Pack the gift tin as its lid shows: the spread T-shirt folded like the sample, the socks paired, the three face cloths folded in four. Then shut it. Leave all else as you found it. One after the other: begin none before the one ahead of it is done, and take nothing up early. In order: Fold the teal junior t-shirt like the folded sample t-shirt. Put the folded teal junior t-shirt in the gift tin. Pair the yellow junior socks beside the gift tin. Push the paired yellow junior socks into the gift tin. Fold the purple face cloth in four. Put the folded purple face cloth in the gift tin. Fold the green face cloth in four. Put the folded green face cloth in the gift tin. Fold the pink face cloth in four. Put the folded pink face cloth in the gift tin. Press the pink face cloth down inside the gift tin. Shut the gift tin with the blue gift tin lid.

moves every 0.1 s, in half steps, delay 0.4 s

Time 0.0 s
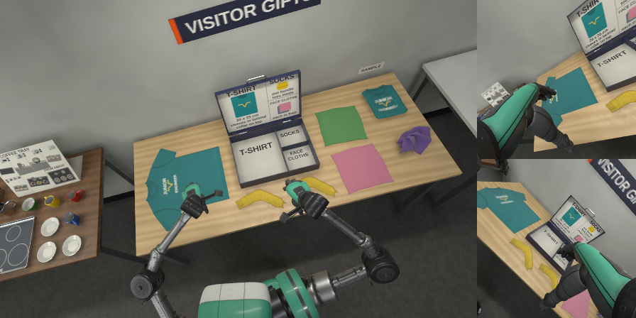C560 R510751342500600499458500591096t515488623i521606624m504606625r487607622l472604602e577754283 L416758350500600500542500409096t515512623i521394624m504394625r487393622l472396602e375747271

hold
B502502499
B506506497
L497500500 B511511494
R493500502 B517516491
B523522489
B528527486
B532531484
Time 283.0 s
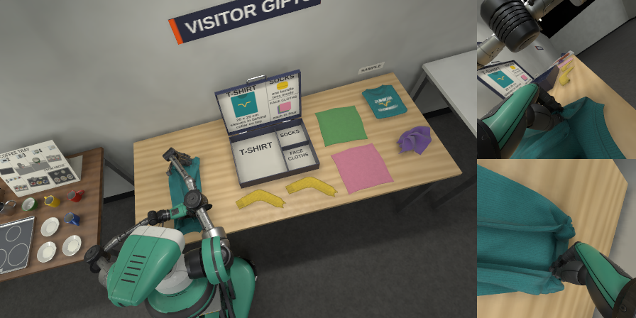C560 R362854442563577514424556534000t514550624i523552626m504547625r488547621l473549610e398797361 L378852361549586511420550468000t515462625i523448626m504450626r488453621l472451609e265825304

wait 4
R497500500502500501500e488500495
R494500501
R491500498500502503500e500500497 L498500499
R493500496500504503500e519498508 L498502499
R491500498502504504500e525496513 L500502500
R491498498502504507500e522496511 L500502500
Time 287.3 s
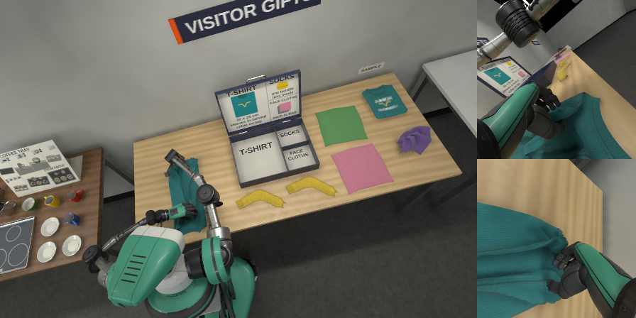C560 R355854440546588511418538542030t515524624i521569625m504569625r487569622l473572609e413795367 L375853360543590509416544467032t515477625i521430625m504430625r487429621l473427609e264823303

R498466493499508520500 L487470500494492516500
R501466493498510522500 L482468500493492518500
R504466493498510522500 L482468500493490518500
R505468491499510520500 L482470500493488515500
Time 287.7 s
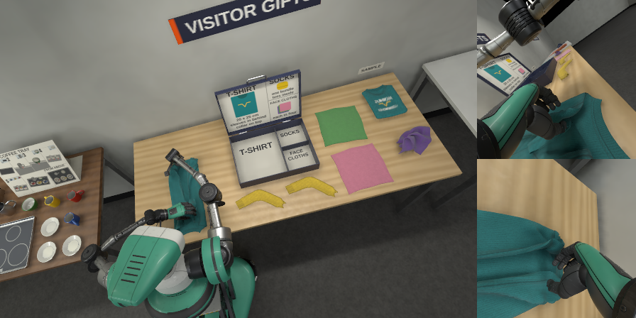C560 R354850439539592509416531544030t515524624i521569625m504569625r487569622l473572609e418794368 L373849360537593508415537463032t515477625i521430625m504430625r487429621l473427609e263819305

R506468490500512516500 L479472501493482512500
R509470489499514510500 L476472501495480509500
R511470491499516507500e527480499 L472472503496478507500
R513472490499516507500 L469474506495476506500
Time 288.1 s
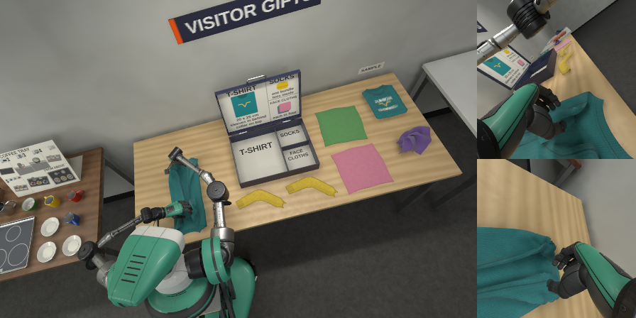C560 R354843437524597506415519550030t515524624i521569625m504569625r487569622l473572609e428792369 L369843360525597506414525455032t515477625i521430625m504430625r487429621l473427609e262813308

R517472488499516507500 L471474507495476506500
R520474488499516507500 L470474508495478506500
R523474488501514506500 L468474510496478507500
R526474488501514506500 L467476512495476506500
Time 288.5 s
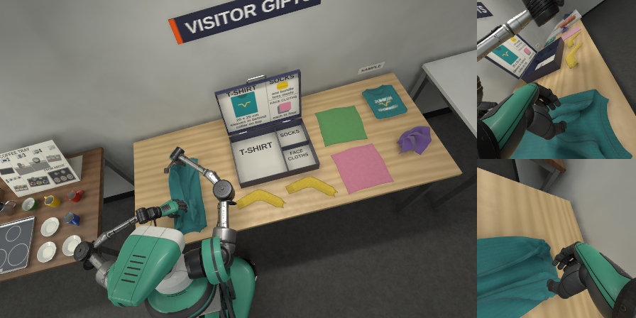C560 R356837435518598503420513559030t515524624i521569625m504569625r487569622l473572609e435789369 L363837361519598506422518441032t515477625i521430625m504430625r487429621l473427609e260809307

R529474487499516507500 L464476512495476506500
R532474487499516507500 L463476513495478506500
R536476485499514507500 L462476515496478507500
R538476485499514507500 L460478516496476507500
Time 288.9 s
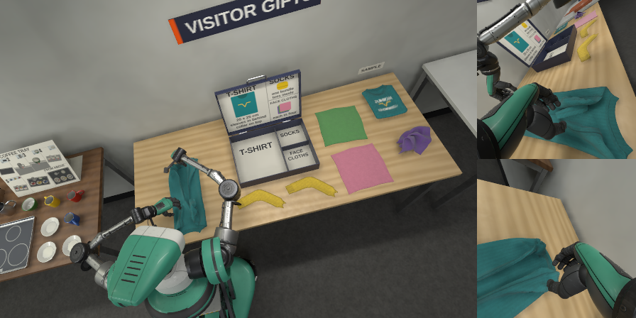C560 R361832432514599502427509568030t515524624i521569625m504569625r487569622l473572609e443786368 L356832363513599505432513427032t515477625i521430625m504430625r487429621l473427609e259805305

R541478485499516507500 L458478519498476506500
R543478486501516506500e547488482 L455478520495478506500
R546480486501514506500e549488479 L455478520495478506500
R547480484499514507500 L455480520496478507500
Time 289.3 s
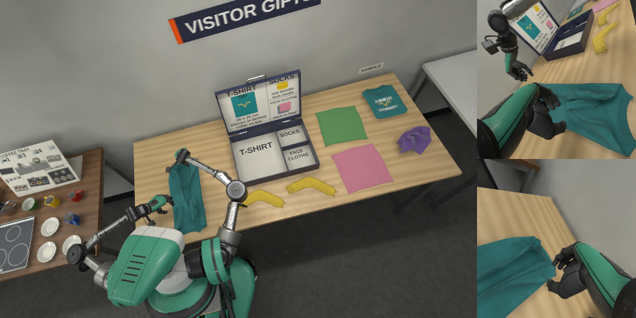C560 R368827429508600500434505575030t515524624i521569625m504569625r487569622l473572609e452785366 L347827366508600504445508417032t515477625i521430625m504430625r487429621l473427609e258802304

R544484485499514507500 L459484518498480506500
R537486490501512506500 L466486516496482505500
R529490490500508503500 L473490514497486503500
R521494494499504502500 L481492510499492504500
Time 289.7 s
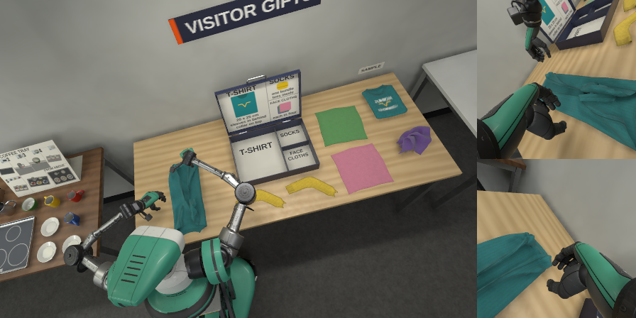C560 R377823426503600500443502582030t515524624i521569625m504569625r487569622l473572609e463783362 L337823371503600502460503408032t515477625i521430625m504430625r487429621l473427609e257799303

R511496496 L489496504500496503500
hold
hold
hold
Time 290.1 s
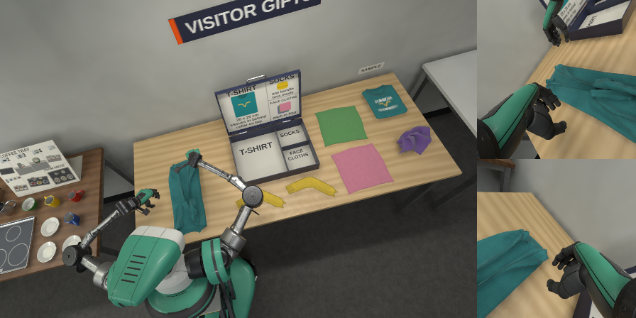C560 R383821425500600501449500586030t515524624i521569625m504569625r487569622l473572609e469784358 L331821373501600500469500405032t515477625i521430625m504430625r487429621l473427609e257798303

B496498500
B485494500
B471489500
B463486501
B464486501
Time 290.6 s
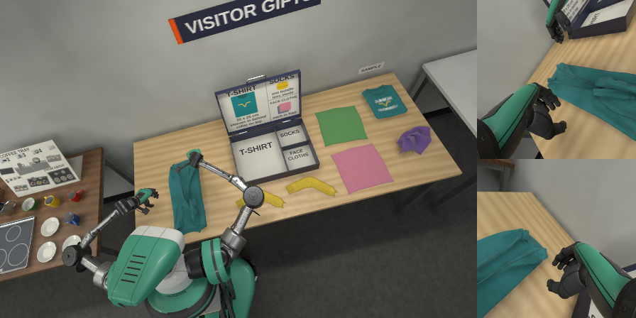C560 R384821424500600500449500586030t515524624i521569625m504569625r487569622l473572609e470784358 L331821373500600500470500405032t515477625i521430625m504430625r487429621l473427609e257797302

L501498498 B475490500
hold
hold
hold
